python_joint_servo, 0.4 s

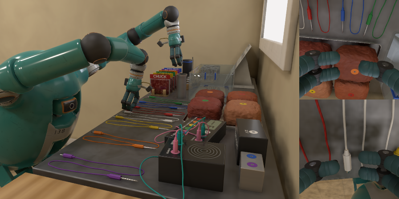R joints 143 15 -91 80 -54 80 -1, 350 169 22, -20 -5 -98, 1 -100 5, 22, tips 0 -20 129, 12 19 130, -12 19 130. L joints 149 91 -93 94 110 -96 -53, 528 335 200, 20 -5 -98, -3 100 -5, 22, tips 0 20 130, 12 -19 131, -12 -19 131. Torso joints 349. Base. Camera 803 -780 346, -34 90 -26, 94 35 -1
right.servo_j([2.495, 0.254, -1.582, 1.392, -0.946, 1.400, -0.023])
right.gripper.move(0.022)
right.move_thumb(0.000, -0.020, 0.129)
right.move_index(0.012, 0.019, 0.130)
right.move_middle(-0.012, 0.019, 0.130)
left.servo_j([2.603, 1.583, -1.630, 1.643, 1.920, -1.677, -0.919])
left.gripper.move(0.022)
left.move_thumb(0.000, 0.020, 0.130)
left.move_index(0.012, -0.019, 0.131)
left.move_middle(-0.012, -0.019, 0.131)
torso.move(0.349)
base.move(0.000, 0.000, 0.000)

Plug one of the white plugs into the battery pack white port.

right.servo_j([2.490, 0.248, -1.606, 1.396, -0.944, 1.374, -0.030])
right.gripper.move(0.023)
right.move_thumb(0.000, -0.021, 0.130)
right.move_index(0.012, 0.020, 0.130)
right.move_middle(-0.012, 0.020, 0.131)
left.servo_j([2.600, 1.583, -1.631, 1.644, 1.920, -1.674, -0.919])
left.move_thumb(0.000, 0.021, 0.130)
torso.move(0.350)
